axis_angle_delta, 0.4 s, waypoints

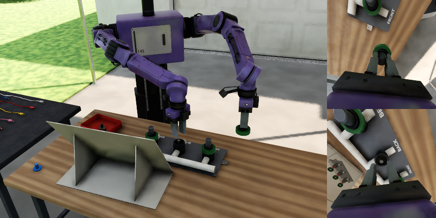R 594 44 106, 0 -1 -100, -56 83 -1, 32. L 664 294 161, 0 0 -100, -92 38 0, 23. Base. Camera 1610 -125 799, -87 9 -49, 14 99 -6

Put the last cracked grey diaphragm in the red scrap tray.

right position: -0.1 0.0 -3.4; rotation: 0.06 0.99 -0.11 0.1
left position: 0.0 0.0 0.0; gripper: 1.1
base: 0.0 0.0 0.0
